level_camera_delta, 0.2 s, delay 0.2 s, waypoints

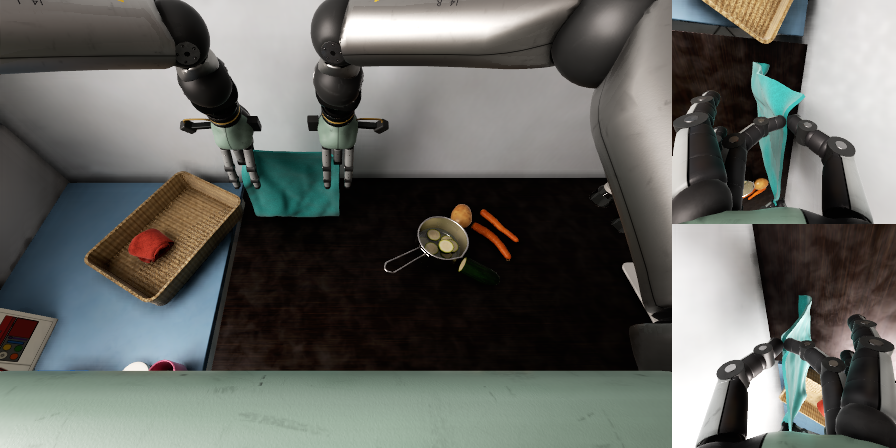R 4 481 503, 0 95 32, 0 32 -95, 0, tips 0 -10 144, 23 78 145, 0 7 145, -23 78 146. L -200 482 504, 0 95 33, 0 -33 95, 0, tips 0 12 143, 23 -78 145, 0 -5 142, -23 -78 145. Base. Head 0 57. Camera 1530, 0 84 54, 100 0 0

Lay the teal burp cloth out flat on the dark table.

R500579415486500500500t500509496i500499500m500488495r500499500 L500579415486500500500t500481491i500499500m500523487r500500500 B500500500 E497500
